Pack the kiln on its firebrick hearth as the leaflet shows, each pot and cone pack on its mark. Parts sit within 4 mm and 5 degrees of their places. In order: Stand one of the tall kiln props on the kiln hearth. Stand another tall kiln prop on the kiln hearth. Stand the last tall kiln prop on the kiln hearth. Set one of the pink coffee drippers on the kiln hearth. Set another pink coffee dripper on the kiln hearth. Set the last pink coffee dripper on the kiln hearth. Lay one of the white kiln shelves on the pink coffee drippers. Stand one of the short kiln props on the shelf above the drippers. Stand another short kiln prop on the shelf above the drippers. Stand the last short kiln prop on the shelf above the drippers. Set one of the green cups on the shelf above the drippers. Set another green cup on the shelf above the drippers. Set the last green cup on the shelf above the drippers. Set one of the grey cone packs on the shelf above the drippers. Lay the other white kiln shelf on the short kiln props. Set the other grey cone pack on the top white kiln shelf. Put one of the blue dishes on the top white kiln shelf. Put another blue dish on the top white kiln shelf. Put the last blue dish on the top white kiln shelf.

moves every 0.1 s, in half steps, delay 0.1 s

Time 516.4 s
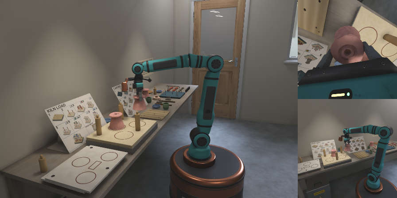C516 R477612629500600500524500403089

R484530376
R485538392
R490544421
R494548447
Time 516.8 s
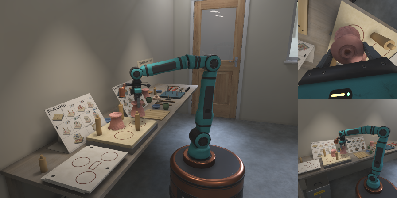C516 R474618609500600500524500403089

R495544472
R497536488
R500520496
hold
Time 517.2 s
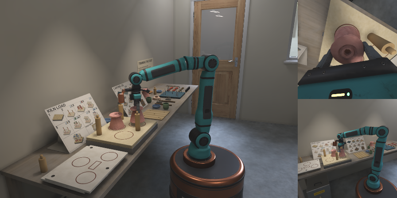C516 R473626604500600500524500403089

hold
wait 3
R501496503
R502496505
hold
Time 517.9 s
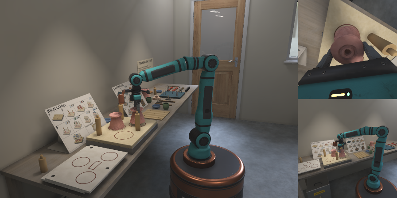C516 R473627604500600500524500403089

hold
hold
hold
R498502499
R497508501
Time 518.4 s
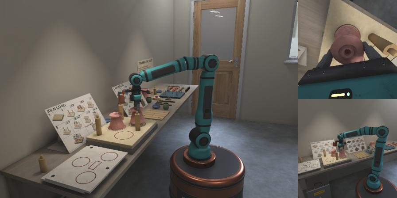C516 R473627604500600500524500403089

R496514500
R497514501
R500512500
R502510501
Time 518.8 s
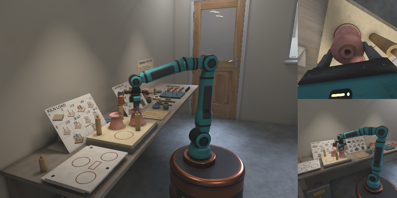C516 R472630604500600500524500403089

R502508501
R502506501
hold
R502502501500500500518
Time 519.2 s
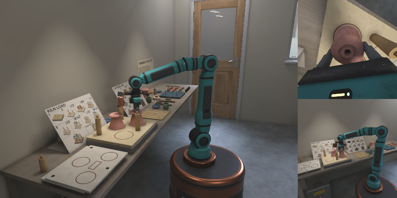C516 R472632604500600500524500403089

hold
hold
hold
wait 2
R502484501
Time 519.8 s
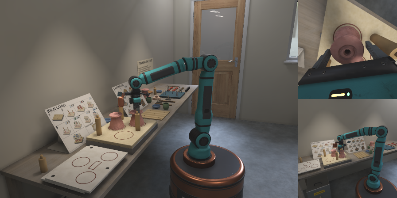C516 R472632604500600500524500403107

R502468501
R502444501
R503430508
R503424528
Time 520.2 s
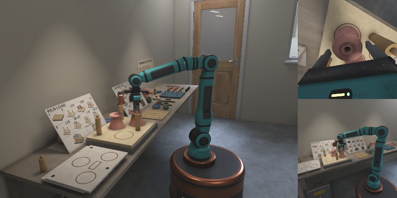C516 R472627604500600500524500403107

R505430553
R505442586
R505456610500500500503
R506468628
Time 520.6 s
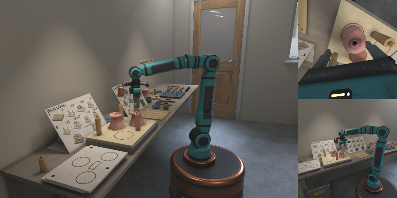C516 R473616613500600499524499403107

R506476637
R507480639
R508482642
R508484642
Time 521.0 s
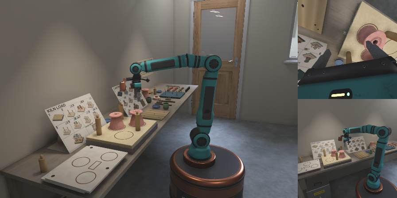C516 R473612636500600499524499403110

R506486641
R506486641
R506488641
R506490641
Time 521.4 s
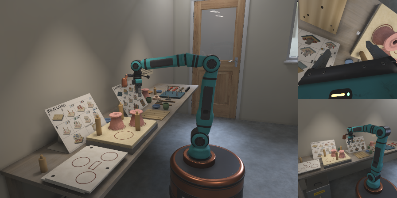C516 R474610659500600499524499403110

R506490641
R506490641
R506492641
R505492643
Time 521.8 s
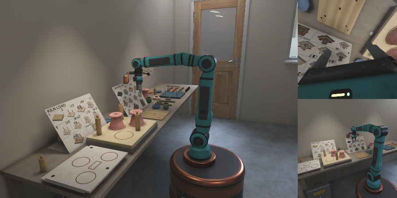C516 R475608683500600499524499403110

R506494641
R506492641
R506494641
R506494641
